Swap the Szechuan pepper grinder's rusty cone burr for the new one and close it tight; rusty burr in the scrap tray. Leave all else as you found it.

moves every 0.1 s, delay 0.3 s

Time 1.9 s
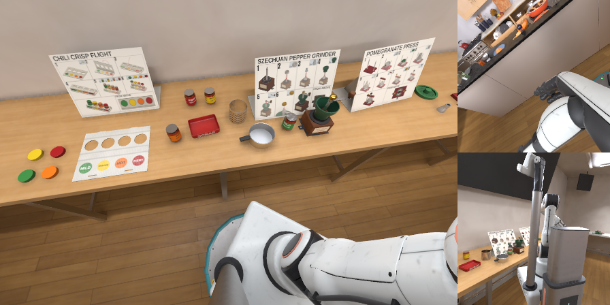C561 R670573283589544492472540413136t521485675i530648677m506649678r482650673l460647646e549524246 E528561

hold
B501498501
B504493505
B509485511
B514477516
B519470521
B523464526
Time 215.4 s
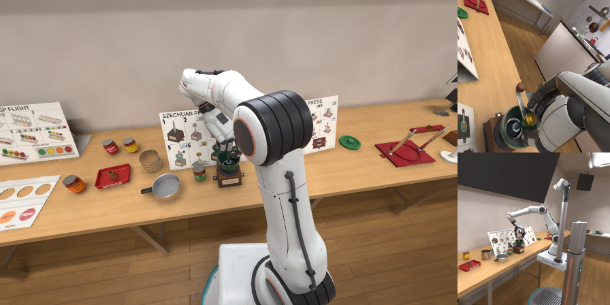C548 R498631376500600500581500441046t520533677i534601678m509599678r486557588l469557579e515541303 E499548

R501484499l501500502
R503475499501499500500l501500502
R506470498502499499500l501499501
R512473497506497497500l500499502
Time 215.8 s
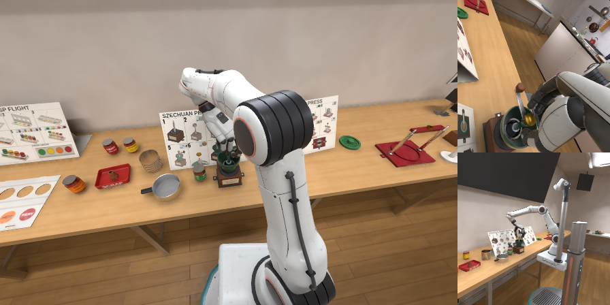C548 R498628376500600500581500441045t521534676i533600678m509599678r486557593l469557582e515541302 E499548

R520480496511494495500
R527486494514492493500
R530489494515492492500
R531491494515492492500l501500500
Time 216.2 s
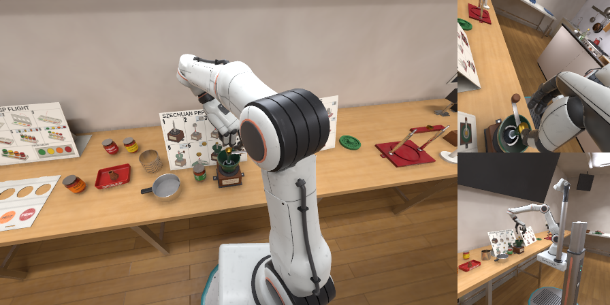C548 R503617376503599510584503446045t521534676i533600678m509599678r486557593l469556584e519536294 E499548

R530491494515492492500
R530491494515492492500
R530492494515492493500
R531492495515493493500
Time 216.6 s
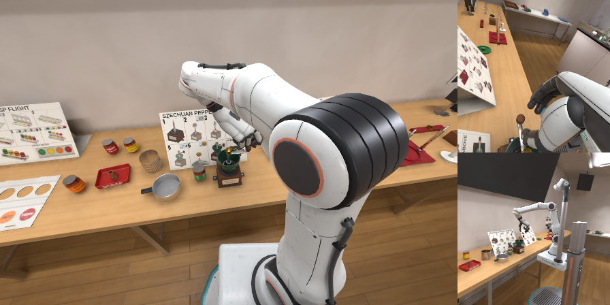C548 R516613376511594533591504458045t521534676i533600678m509599678r486557593l470556584e527530277 E499548

R531492495515493492500
R528493496514493493500
R521495496510495495500
R513497498506498496500
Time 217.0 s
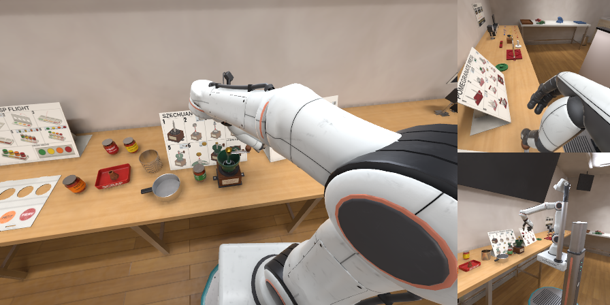C548 R529609375514582555595503470045t521534676i533600678m509599678r486557593l470556584e537528261 E499548

R506499499
R502500499501500499500
hold
hold
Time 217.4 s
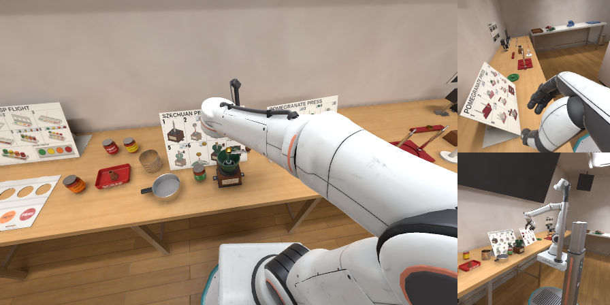C548 R534607375515575564597501476045t521534676i533600678m509599678r486557593l470556584e541528254 E499548

hold
hold
R501500501
hold
hold
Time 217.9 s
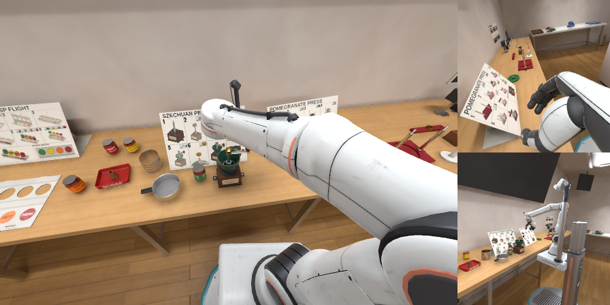C548 R535607375515575565597501476045t521534676i533600678m509599678r486557593l470556584e541528254 E499548

hold
hold
hold
hold
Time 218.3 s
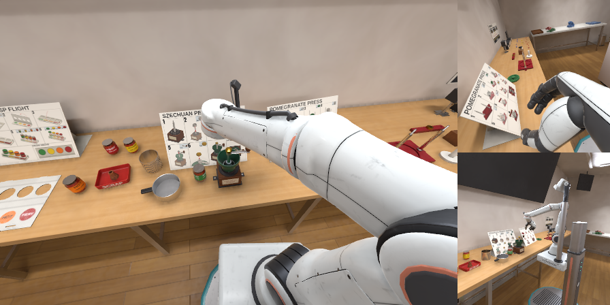C548 R535607375515575564597501476045t521534676i533600678m509599678r486557593l470556584e541528254 E499548

hold
hold
hold
hold
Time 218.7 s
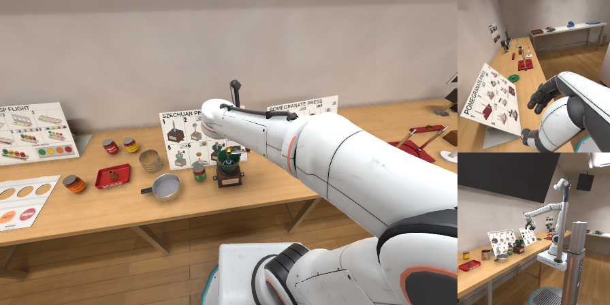C548 R535607375515575565597501476045t521534676i533600678m509599678r486557593l470556584e541528254 E499548

hold
hold
hold
hold
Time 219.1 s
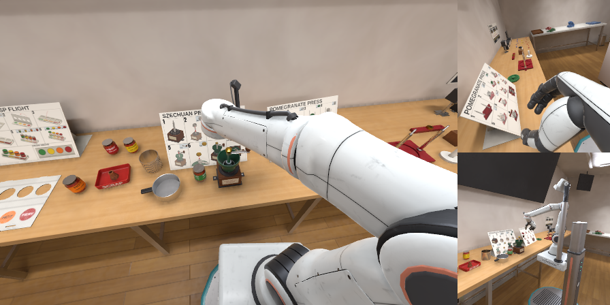C548 R535607375515575565597501476045t521534676i533600678m509599678r486557593l470556584e541528254 E499548

done
